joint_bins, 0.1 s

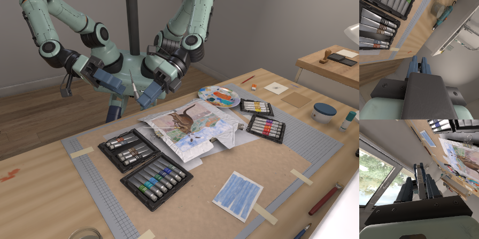R joints 9 31 32 96 68 34 4, 447 94 231, 29 93 -21, -64 3 -77, 35. L joints 19 11 14 102 54 30 14, 479 175 208, 64 -54 -54, 63 -2 77, 12. Torso joints 230. Camera 1028 285 561, -81 -1 -59, -8 99 10

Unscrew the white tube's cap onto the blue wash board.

126 128 129 129 129 125 128 88 128 128 128 128 128 128 128 0 128
